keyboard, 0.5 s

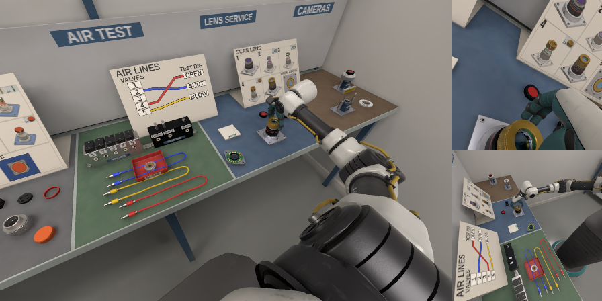R 224 509 655, 0 100 0, -19 0 98, 73, tips 10 -2 122, 24 85 125, 6 86 126, -10 42 56, -22 42 51. Base. Head -36 46. Camera 1477, 1 73 68, 100 -1 0

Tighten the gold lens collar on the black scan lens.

> d1 x15 thumb 2 9 0 index 0 -5 0 middle 0 -5 0 ring 0 0 8 little 0 -2 7
